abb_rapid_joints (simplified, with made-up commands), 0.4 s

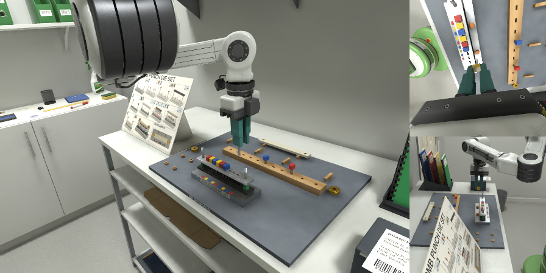R joints -78 78 93 130 -78 -96 39, 624 72 165, 1 0 -100, 100 -1 1, 15. Torso joints 485. Base. Camera 169 -333 443, 58 71 -40, 75 -66 -7
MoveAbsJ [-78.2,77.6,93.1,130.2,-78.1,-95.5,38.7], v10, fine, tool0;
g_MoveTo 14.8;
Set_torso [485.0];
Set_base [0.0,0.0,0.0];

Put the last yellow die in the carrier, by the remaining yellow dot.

MoveAbsJ [-83.8,75.4,99.3,132.6,-73.0,-93.2,40.9], v150, fine, tool0;
g_MoveTo 0.0;
